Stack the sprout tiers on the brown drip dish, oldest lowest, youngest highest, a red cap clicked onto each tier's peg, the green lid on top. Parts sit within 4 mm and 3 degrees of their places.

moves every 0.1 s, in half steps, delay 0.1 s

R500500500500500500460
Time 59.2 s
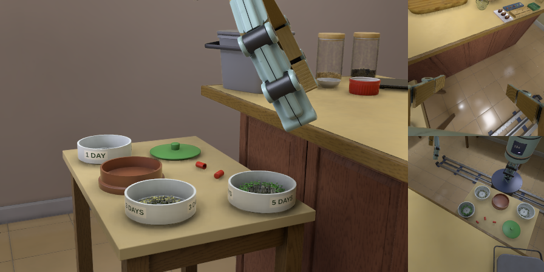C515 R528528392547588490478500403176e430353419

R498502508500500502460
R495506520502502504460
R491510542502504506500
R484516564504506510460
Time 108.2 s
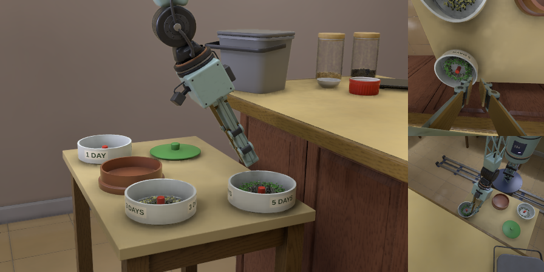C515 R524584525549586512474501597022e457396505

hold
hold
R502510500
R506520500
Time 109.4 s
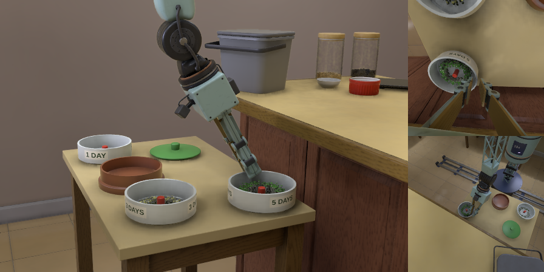C515 R526591525548587513474500597022e460403505

hold
hold
hold
hold
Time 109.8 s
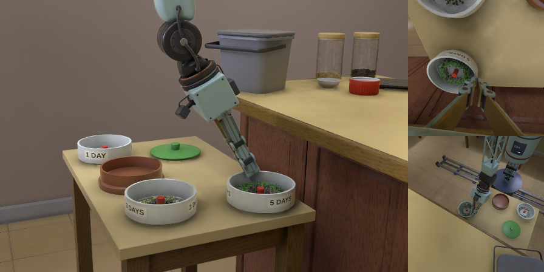C515 R526592525548587513474500597004e460403505

hold
hold
R498494500
R496486502
R486476506
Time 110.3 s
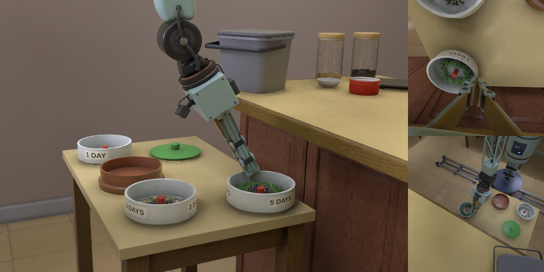C515 R525591525548587513474499597004e460403505

R474466511
R453458521
R433454528
R415458535498502500500
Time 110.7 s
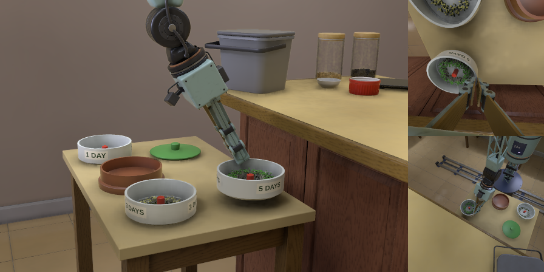C515 R518584528548587513474499597004e456396507

R405462541498504500500
R401468543498510502500
R397474545498514502500
R397478545498518502500
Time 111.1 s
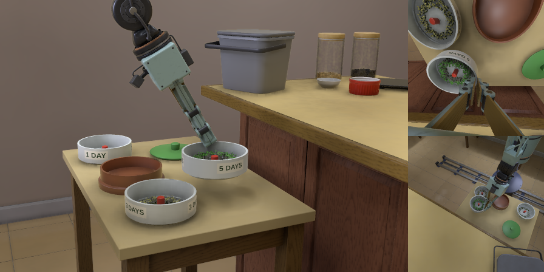C515 R498576537549586511479499598004e445387519

R397482545498520502500
R397488545498522502500
R395494545498524502500
R401504543498522500500
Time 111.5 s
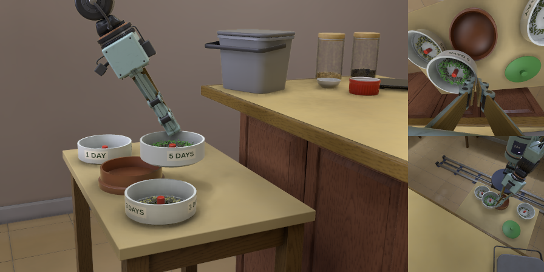C515 R476572546550587503494499600004e430382537

R411514539498520500500
R431522530500516502500
R451524521500512502500
R474520511500508502500
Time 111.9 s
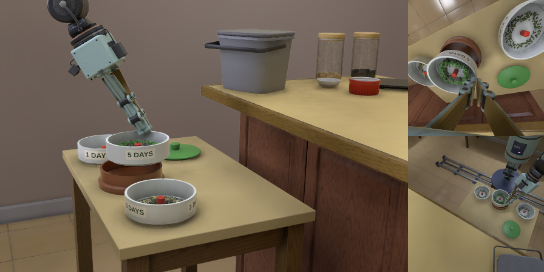C515 R459575554550586496508500600004e416384554

R488514506
hold
hold
hold
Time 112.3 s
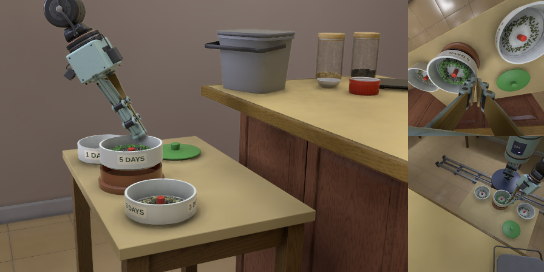C515 R456578555550587495510500599004e414387559

hold
hold
R500504500
R498512500
R498518500
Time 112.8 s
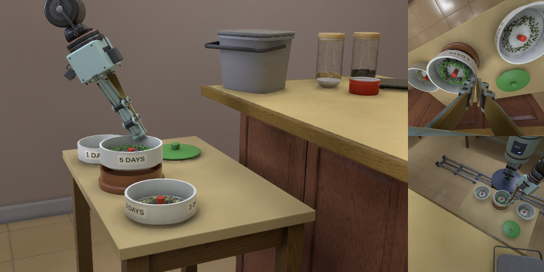C515 R456579555549587495510500599004e414387558

R498518500
R500512498
R500508500500500500516
hold
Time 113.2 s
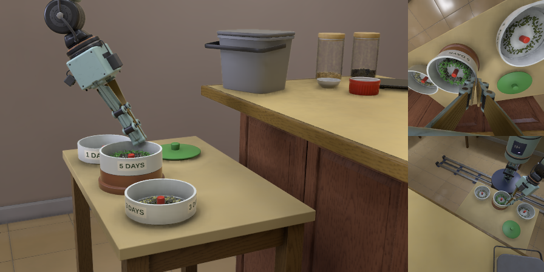C515 R456582555550587495510500599004e415391560

R500502500
hold
hold
hold
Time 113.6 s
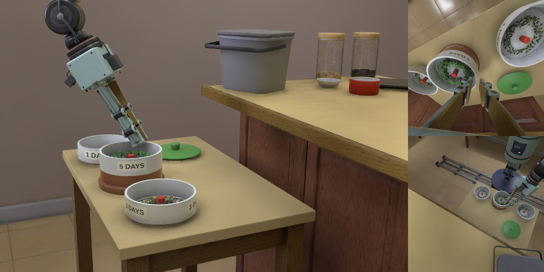C515 R456582555549587495511500599022e416391560

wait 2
R500492500
R502482496
R506468486502502500500
R513460470
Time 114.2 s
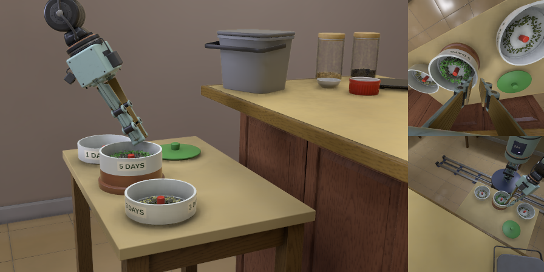C515 R456580554550587495511499599022e415389559

R524458449502504502500
R534462429502508504500
R545476413502510504500
R547492403500512506500
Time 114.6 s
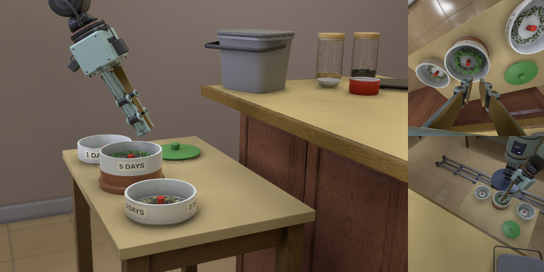C515 R462571542548588495515498599022e419380548

R549510401500512506500
R549522405498512506500
R545536415498510506500
R538544429498508506500
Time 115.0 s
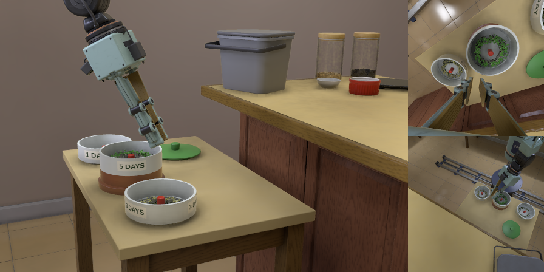C515 R473574522543590492523498597022e433379530

R528546449498506504500
R521538469498504502500
R510528484
R504514494500500500500
